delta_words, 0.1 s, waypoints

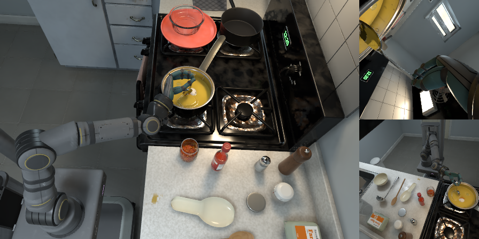R 77 682 547, 93 -8 35, -36 -27 89, 0, tips 13 33 104, 20 44 105, 5 46 105. Camera 1833, 5 87 49, 100 -5 0

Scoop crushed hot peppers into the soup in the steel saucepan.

R away 1 tipaway 0 open 1t502507498i498496498m499497499
